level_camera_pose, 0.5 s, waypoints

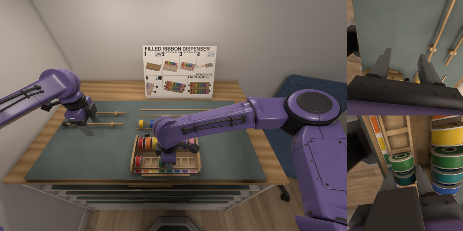R -17 544 238, 0 100 0, 0 0 100, 42. L -322 448 339, 0 100 0, 0 0 100, 57. Base. Camera 594, 0 75 66, 100 0 0
R496636309500600500500500600042 L419612335500600500500500600057 B500500500

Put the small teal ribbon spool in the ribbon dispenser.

R496636309500600500500500600054
